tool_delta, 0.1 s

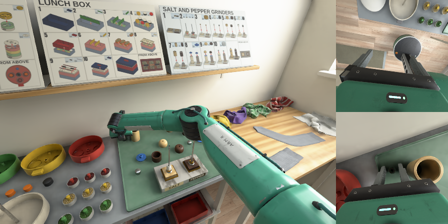R -259 548 636, -11 87 49, 97 -1 23, 37. L -458 233 27, 0 100 0, 93 0 37, 110. Base. Head -22 30. Camera 568, 0 50 86, 100 0 0

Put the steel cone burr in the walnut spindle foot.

R500500500500500500463 L500500500500500500500 B500500500 E500500
